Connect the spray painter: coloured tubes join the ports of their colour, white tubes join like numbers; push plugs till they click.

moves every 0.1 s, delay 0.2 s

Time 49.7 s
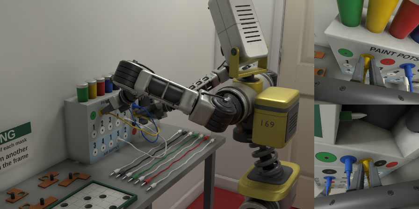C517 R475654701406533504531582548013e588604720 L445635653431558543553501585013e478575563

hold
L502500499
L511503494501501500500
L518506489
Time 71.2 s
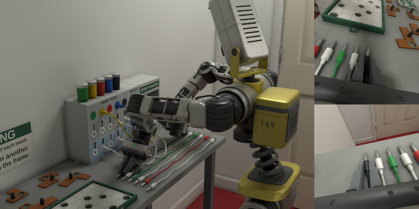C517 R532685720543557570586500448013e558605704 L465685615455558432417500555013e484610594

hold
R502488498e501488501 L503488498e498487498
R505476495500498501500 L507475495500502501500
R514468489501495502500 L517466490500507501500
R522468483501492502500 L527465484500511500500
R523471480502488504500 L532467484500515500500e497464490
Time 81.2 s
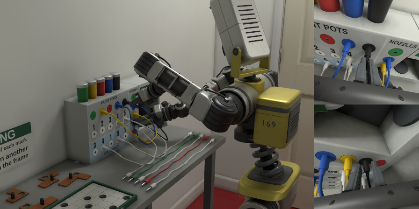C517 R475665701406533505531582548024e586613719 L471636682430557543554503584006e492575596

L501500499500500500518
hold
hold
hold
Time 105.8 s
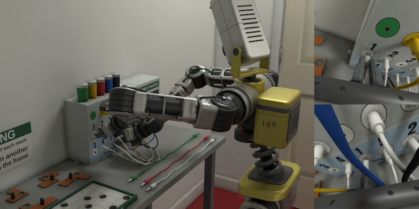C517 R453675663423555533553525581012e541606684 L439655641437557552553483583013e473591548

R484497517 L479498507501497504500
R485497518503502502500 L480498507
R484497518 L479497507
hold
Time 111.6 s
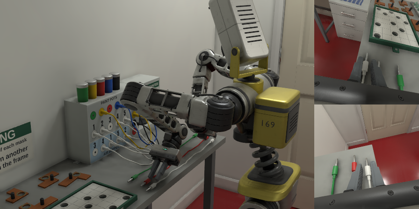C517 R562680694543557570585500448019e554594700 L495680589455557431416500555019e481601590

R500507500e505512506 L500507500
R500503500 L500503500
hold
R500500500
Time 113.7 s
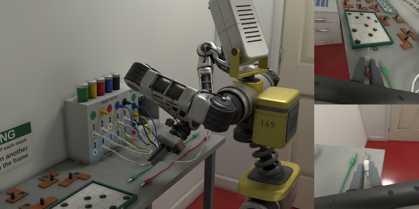C517 R556661687507558581600502491013e554581696 L492662593428557461452499587013e486580590

R465484474500481502500e487475468 L480489511501519500500
R460484471500480502500e491481473 L477489512501519500500e494485475
R456484469500480502500e494486478 L475489514501519500500e494486471
R453485468499481502500e495488480 L474491514500518501500e495486470
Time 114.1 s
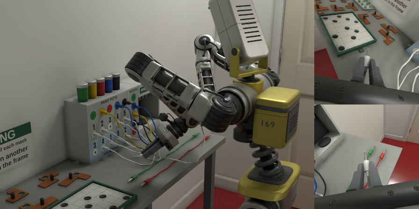C517 R539653675479557579597504523013e549572684 L482656599420558486481498598013e485572583

R452486467499481503500 L474491514500518501500e494489467
R452488466499481503500 L475492515501518500500e491495461
R451490465499481502500 L476494515501518500500e489500457
R450491466499482502500 L477495514501517500500e491505458
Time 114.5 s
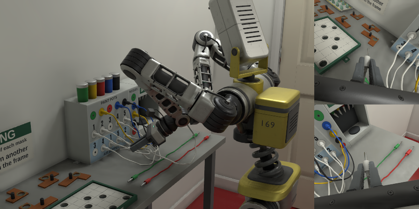C517 R521648662459557571589508545013e547567676 L473653605418557505505498600013e482567569

R450493467498482502500e495504493 L478496515501517500500e493507458
R449495469498482501500e494507497 L479497516500518500500e495509459
R447498473499482501500 L479499518500518500500e496513462
R445501484499483501500 L479500519500517500500e496517467
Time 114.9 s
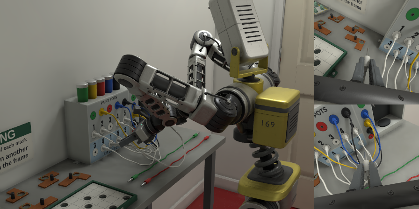C517 R499645648441557557574510567013e544568672 L463651611422558526530497595013e479570551

R446505497500484500500 L479502521499515501500e494521473
R450509515500488500500 L479506522499512501500e493525484
R456513528501492500500 L479512522499508501500e492527496
R465515531501496499500 L480522521499505501500e490534504
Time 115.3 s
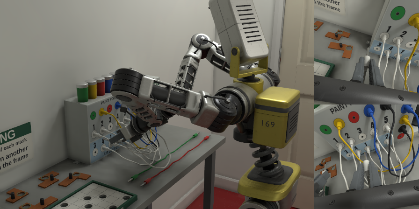C517 R477646645430557543557510581013e543572673 L454652620429557541550499587013e477579540

R473515527 L482533518e489543507
R482514518 L487538515500501500500e491546508
R489513510500500500500 L493538513e494542508
R492510506 L500531516e496534514
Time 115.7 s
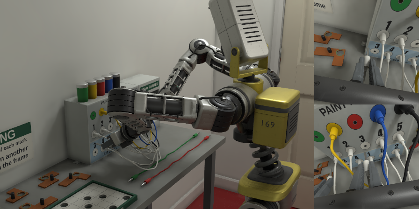C517 R464652656429557540554509584013e542578677 L446667628431557544554500584013e473595543

R493506506e499506500 L503522519e498524519
R494503505 L502512518
R494500504 L500504513
L500502507
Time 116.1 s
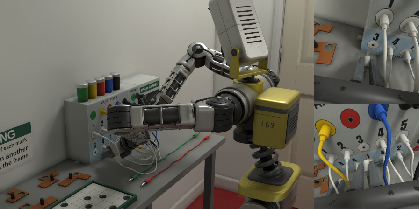C517 R461655658429557540554509584013e541580677 L446675635431557544554500584012e472606550

hold
hold
hold
R500500501
hold
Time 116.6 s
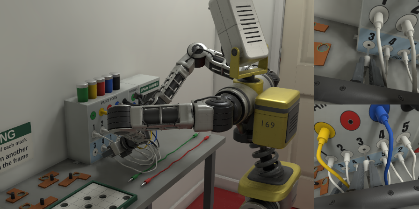C517 R460655658429557540554509584013e541581677 L446675637431557544554500584012e472606551

R498500502 L498500501
R495500502 L496500503
R493500504 L494500504
R492500505e500508506 L492500505
R490500506500499500500e500513509 L490500507
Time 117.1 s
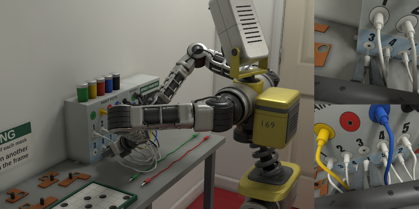C517 R459655659429557540554509584013e541581677 L445675637431557544554500584012e472606552

R488500508 L488500508
R488499510501501501500 L487499507500499501500
R487498512503502502500 L485497507
R485497515504502503500 L481496508501499503500
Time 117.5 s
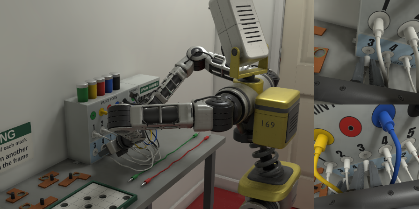C517 R455655662429558540554508584013e541585679 L441675639431558544554500584013e472606554

R486496516 L481496508501498504500
R483496518503502503500 L479496509
R482496518 L477496510
R483496517503502504500 L475496511
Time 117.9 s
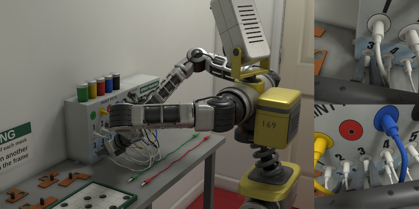C517 R453655663429557541554507584013e540587678 L440675640431558543554501584013e472606556

R484496518503502504500e499509503 L473495511
Re499507502 L477496509
R483496519 L481496507502498504500
L482496506
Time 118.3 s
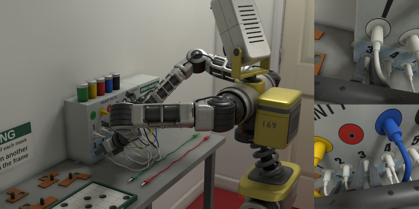C517 R452655664429557541554506584013e540588679 L437675642431558543554501584013e472606557

hold
hold
R493498509501501502500 L491498502501499502500
R500500501500500500500 L499499499500500500500
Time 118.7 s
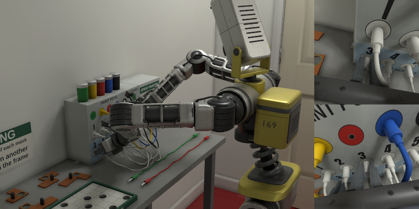C517 R451655664429556542554506584013e540588679 L437675642431558543554501584013e472606557

R501500500 L501499499
R501500500500500500511 L501500499500500500511
hold
L501500500
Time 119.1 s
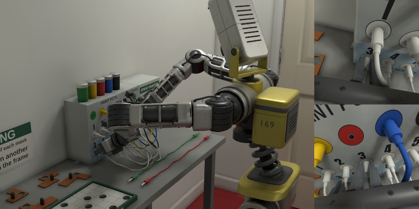C517 R451655664429556541554507584016e540588680 L437675642432558544554501584013e472606556

hold
R501499499 L501500500
R506495496 L506497497
R513491491 L511493493500499501500
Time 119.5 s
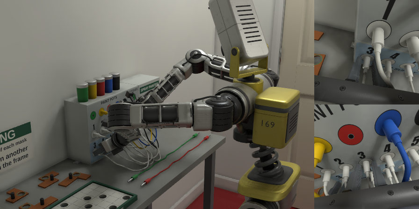C517 R452655664429556541554507584024e540588680 L437675642432558544554500584024e472606556

R520486486499501500500 L516489490
R525481483499502500500 L518487487501498500500
R528480482499503500500 L519486486502498499500
R531480482498504501500e503490499 L519485485502497499500e501491488
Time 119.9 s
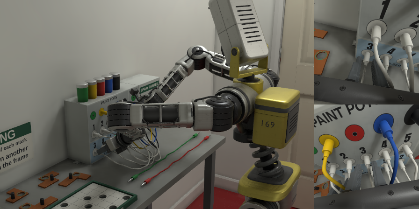C517 R459649659429557542555507583024e542582680 L444671638431558543553500585024e472604552

R539481484498505501500e508479499 L522483483502495500500
R546483488498507501500 L525480480502493500500
R551489497499510501500 L526478478502490499500
R554496507499513500500 L524479478501487499500
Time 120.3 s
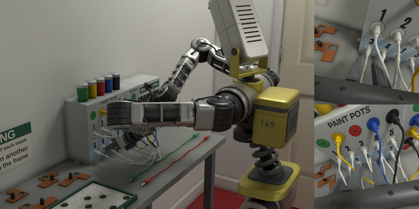C517 R478640652432557546562511578024e546574681 L455662629428557539545496589024e472601546

R553503519499515500500 L521482479501485499500
R550508527499517500500 L518484480501483500500
R547513533500519500500e507502512 L515489482501482500500
R544514537500519499500 L513493483500481500500
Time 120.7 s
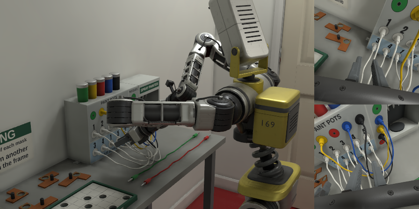C517 R498641658441557558575512565024e550571685 L462655621422557526528494596024e472599548

R540514538500519499500 L511496484500481500500e500503523
R537514539500520499495 L510498486500481500495e501499525
R534514538501520499500 L508502487500481500500e502496526
R533514536501520498500 L507504488499481500500e502494525
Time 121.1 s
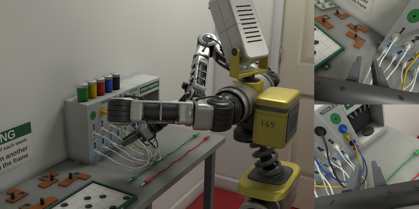C517 R515647674460557571590512542020e554574692 L468653614418557504501493600020e472600557

R531513534501520498500 L507505490499481499500e504494526
R529513533500519498500 L508507491499481499500e504490525
R527513531500519498500 L508508491499481500500e506489526
R526513530500519498500 L508509492499482500500e507491525
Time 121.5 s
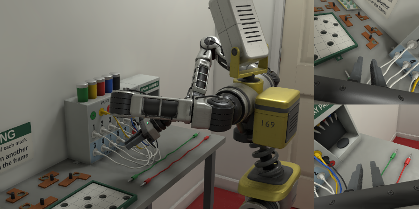C517 R528652689483557580599509514019e558578699 L471655610420558481473495596019e473597567

R525514528500519498500 L508511493499482499500e506497521
R523515526500519498500 L508511494499482499500e506501519
R520516523500519497500 L508513495499482499500e506505518
R518517521500519497500 L507515496499482499500e504507514
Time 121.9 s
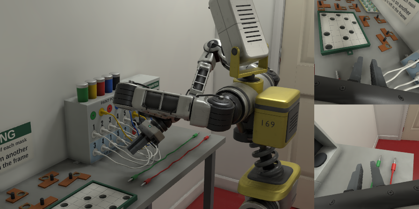C517 R539658701508557581599507486019e564583706 L474660607429557459448496585019e476595577

R514518518499519498500 L506517497499482499500e505508515
R510520515499518498500 L506519499499483499500e506508516
R505522511499517497500 L505520501499485499500e507505516
R501523507499514498500 L503521502499487498500e508505517
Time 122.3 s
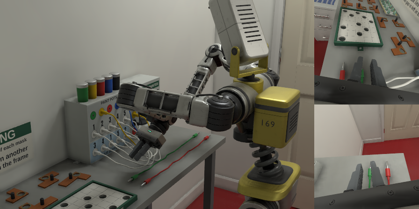C517 R545666709532557575591503459019e566589709 L477667605443557441428498569019e478598584

R499520503499509499500 L501519502499491499500e507503514
R499516501500505500500 L501516501500495499500e506500511
R499510500500502500500 L501510500e504499507
Le501501502
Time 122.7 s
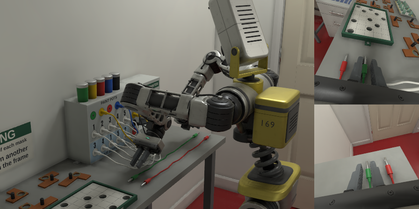C517 R545675711544557569584500446019e563596708 L478675606452557433418500558019e481600590

hold
hold
R498507500500498500500 L498508501500498500500
R497515501500497500500 L497515502500496500500
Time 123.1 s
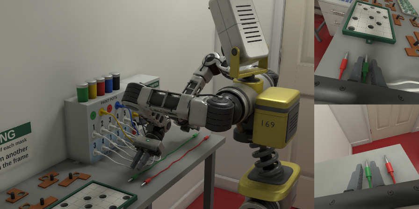C517 R545676711545557569584500445019e563597708 L478676606453557433418500558019e481600590

R498519501 L498519502500497500500
R499518501 L499518501
R500513500 L500513500
R500507500 L500507500
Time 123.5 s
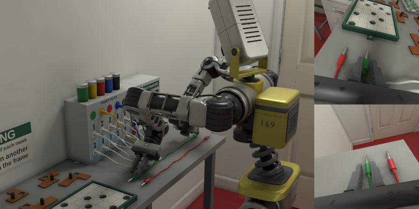C517 R544683712543557570585500447019e561602707 L477683607455557431416500554019e482605592

R500503500 L500503500
hold
hold
R500499500500500500481 L500500500500500500481
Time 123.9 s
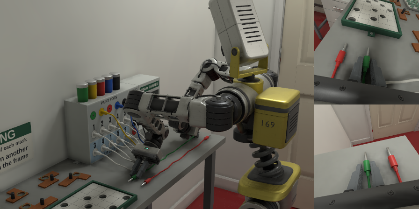C517 R544685712543557570585500448019e560603707 L477685607455557431416500555019e483607592

hold
hold
hold
hold
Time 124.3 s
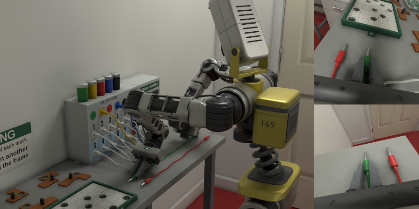C517 R544684712543557570585500448013e560603707 L477685607455557431416500555013e483607592

hold
R501488500500499500500 L501487499500501500500
R502475499500498500500 L503474498500503500500
R503465495500494501500 L508465496500508500500
R504462492501489502500e510469503 L513464494500513500500e499467494
R502465491502486504500 L515468495500517501500e504465500
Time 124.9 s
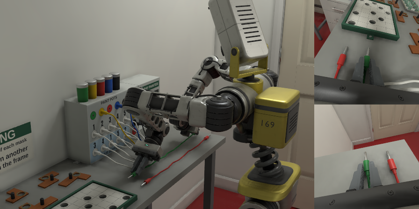C517 R545678711541558571586500450013e563596708 L478677606453558433418500557013e481600590

R499471491503486506500 L513474497500518501500e509465505
R495476492503485508500 L510479500499518500500e509471504
R492477492503484509500 L508481502499518500500e506477500
R489477492503484510500 L505481503500518500500e504480496
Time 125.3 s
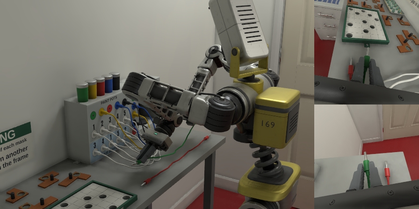C517 R545662707518557580595510471013e567585709 L484664605436557449438499578013e484586591

R485476492502485511500 L502480504500518500500
R481476493501485511500 L498480505500517500500
R478476493501485511500 L496480506500517500500
R475476492500485511500 L493479507500517500500
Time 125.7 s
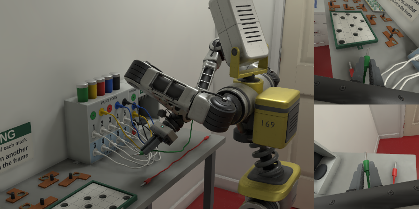C517 R540654704494556583597524491013e571578708 L486656606425557466458499591013e485577588

R473475492499485512500 L491478508499517500500
R473475493499485512500 L489478509499517500500
R472477493498485512500 L488479509500517500500
R471478492497485511500e522501509 L487481509500516500500e497487469
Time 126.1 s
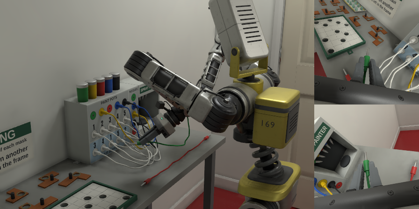C517 R529643701466553578591540512013e578571709 L482647609419557485482500598013e486568579

R472480492497485511500e523508513 L487483510500515500500e496491469
R474482493496485511500e525515515 L486485512500515500500
R476484493496485511500e525516514 L486487512500515500500
R477486493495485510500 L486489513500514500500
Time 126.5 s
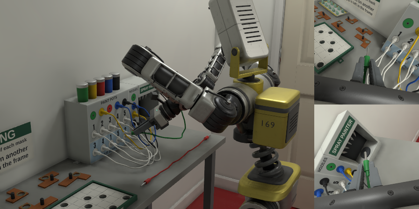C517 R517634697442548566579555529013e587574714 L477639613418558504505500600013e485563566

R478488493495484510500 L486490514500514500500
R479489493494484510500 L485491514500514500500e495505472
R480491494494484509500 L484492514501513500500e491514471
R481493496494484508500e524520508 L483495515501513500500e491518473
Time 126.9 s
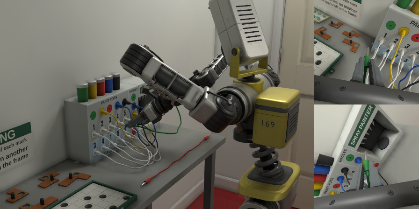C517 R507628694422542547561568540013e597579718 L471635619421558521526500596013e484562555

R483496498494484507500e525524507 L481496516500513501500e493515477
R486499503493483506500 L478497517500512500500e493518479
R486503507494483505500 L474498518500511500500e493518483
R482513512496486503500 L469502519500509500500
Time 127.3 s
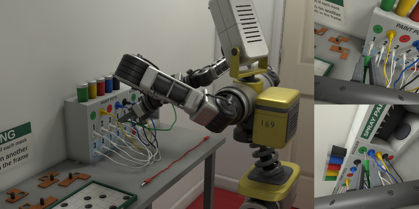C517 R499626693409536520541579546013e607587720 L462632627427557538546500589013e480569544

R476520514497491502500 L468505521500506500500
R474518506498495501500 L475506516
R476512495 L484505510
R482505491 L491503506
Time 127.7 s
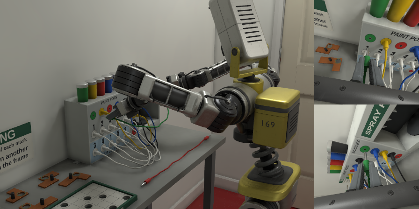C517 R491631698406533505531582548013e605592721 L450634634431558544554500584013e478574544

R488502494 L494501504
R494501498 L497500502
hold
L500500500
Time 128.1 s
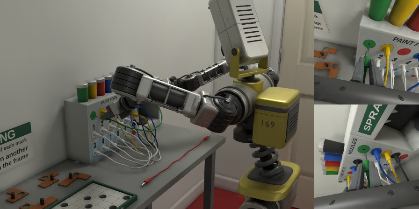C517 R484634695406533504531582548013e598593721 L446635636431558544554500584013e478575546

hold
hold
R498499501 L498500501
R496499502 L496500503
